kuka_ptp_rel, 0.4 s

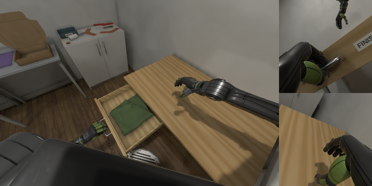R joints 74 55 -87 119 41 -49 58, 497 -132 925, 17 15 -98, 90 37 21, 60, tips 15 9 124, 21 84 125, 4 85 126, -13 85 122, -27 87 109. L joints -29 15 23 71 136 -84 -130, 245 281 703, 66 -59 -47, -34 32 -88, 0, tips 15 -41 122, 21 -52 123, 4 -54 123, -12 -54 121, -27 -57 109. Torso joints 413. Base. Head 13 53. Camera 93 18 1374, 59 13 -79, 22 -98 0

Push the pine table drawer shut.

R: GRIP(60.4)
L: PTP_REL {A1 2.77, A2 -2.33, A3 -2.24, A4 2.51, A5 -2.79, A6 4.62, A7 1.33}
